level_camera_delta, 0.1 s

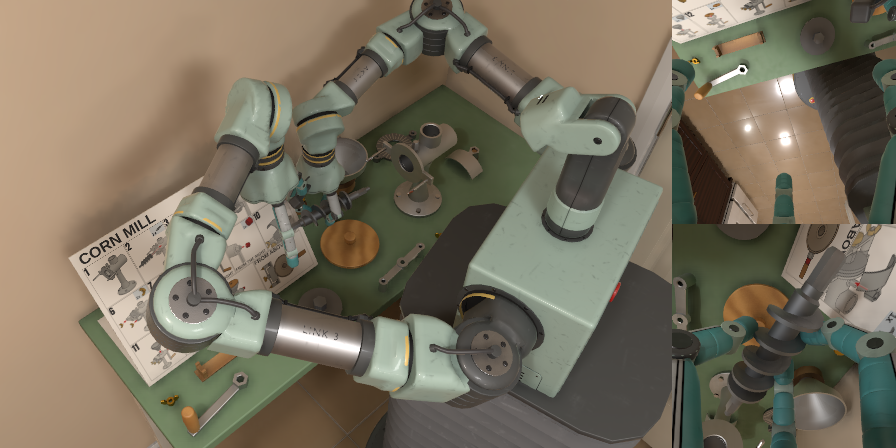R -30 1066 872, 0 100 0, -56 0 83, 34, tips 0 -32 146, 20 12 144, -17 10 145. L -101 872 687, 0 100 0, 55 0 83, 142, tips 0 82 147, 71 -41 147, -71 -41 147. Base. Camera 1227, 0 79 62, 100 0 0

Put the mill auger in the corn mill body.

R531498518500494500485t499526488i497493498m521475480 L500500500500500500500 B500500500
